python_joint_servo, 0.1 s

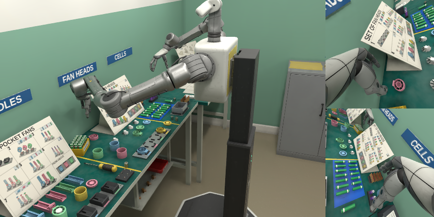R joints 83 97 -113 87 -28 41 105, 572 -499 288, 0 0 -100, 71 71 0, 104, tips 9 -10 133, 25 112 135, 6 113 135, -11 113 131. L joints 57 38 -48 76 78 -61 -21, 764 152 175, -1 0 -100, -52 85 0, 41, tips 12 -11 134, 17 -91 136, 7 -47 80, -11 -44 71. Torso joints 821. Base. Camera -268 1404 863, 37 -84 -40, -92 -39 -4
right.servo_j([1.450, 1.686, -1.964, 1.525, -0.482, 0.707, 1.829])
right.gripper.move(0.104)
right.move_thumb(0.009, -0.010, 0.133)
right.move_index(0.025, 0.112, 0.135)
right.move_middle(0.006, 0.113, 0.135)
right.move_ring(-0.011, 0.113, 0.131)
left.servo_j([0.990, 0.662, -0.830, 1.329, 1.357, -1.061, -0.366])
left.gripper.move(0.041)
left.move_thumb(0.012, -0.011, 0.134)
left.move_index(0.017, -0.091, 0.136)
left.move_middle(0.007, -0.047, 0.080)
left.move_ring(-0.011, -0.044, 0.071)
torso.move(0.821)
base.move(0.000, 0.000, 0.000)

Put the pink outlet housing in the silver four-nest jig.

right.servo_j([1.450, 1.686, -1.964, 1.525, -0.481, 0.708, 1.828])
right.move_middle(0.007, 0.113, 0.135)
left.servo_j([0.938, 0.601, -0.847, 1.226, 1.338, -0.984, -0.466])
